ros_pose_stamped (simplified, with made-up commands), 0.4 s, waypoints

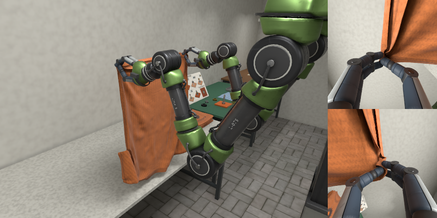R 630 -228 1486, 99 0 11, -11 0 99, 0, tips 0 -4 140, 12 6 144, -12 8 144. L 636 223 1486, 99 -1 10, 10 0 -99, 0, tips 0 4 141, 12 -6 144, -12 -4 143. Base. Camera -60 846 1670, 56 -74 -36, -79 -62 3
right_pose: {position: {x: 0.6304, y: -0.2283, z: 1.4861}, orientation: {x: 0.474, y: 0.472, z: 0.525, w: 0.526}}
right_gripper: {position: 0.0000}
right_thumb: {thumb_x: 0.0000, thumb_y: -0.0045, thumb_z: 0.1400}
right_index: {index_x: 0.0115, index_y: 0.0064, index_z: 0.1435}
right_middle: {middle_x: -0.0115, middle_y: 0.0079, middle_z: 0.1444}
left_pose: {position: {x: 0.6362, y: 0.2233, z: 1.4861}, orientation: {x: -0.471, y: 0.476, z: -0.529, w: 0.521}}
left_gripper: {position: 0.0000}
left_thumb: {thumb_x: 0.0000, thumb_y: 0.0042, thumb_z: 0.1411}
left_index: {index_x: 0.0115, index_y: -0.0059, index_z: 0.1440}
left_middle: {middle_x: -0.0115, middle_y: -0.0040, middle_z: 0.1432}
base: {forward: 0.0000, left: 0.0000, turn_left: 0.000}

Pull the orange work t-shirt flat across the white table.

right_pose: {position: {x: 0.6353, y: -0.2282, z: 1.4842}, orientation: {x: 0.475, y: 0.473, z: 0.523, w: 0.526}}
right_thumb: {thumb_x: 0.0000, thumb_y: 0.0158, thumb_z: 0.1273}
right_index: {index_x: 0.0115, index_y: -0.0118, index_z: 0.1343}
right_middle: {middle_x: -0.0115, middle_y: -0.0116, middle_z: 0.1341}
left_pose: {position: {x: 0.6401, y: 0.2247, z: 1.4845}, orientation: {x: -0.473, y: 0.477, z: -0.528, w: 0.520}}
left_thumb: {thumb_x: 0.0000, thumb_y: -0.0177, thumb_z: 0.1268}
left_index: {index_x: 0.0115, index_y: 0.0135, index_z: 0.1337}
left_middle: {middle_x: -0.0115, middle_y: 0.0133, middle_z: 0.1335}
base: {forward: -0.0194, left: 0.0001, turn_left: 0.000}
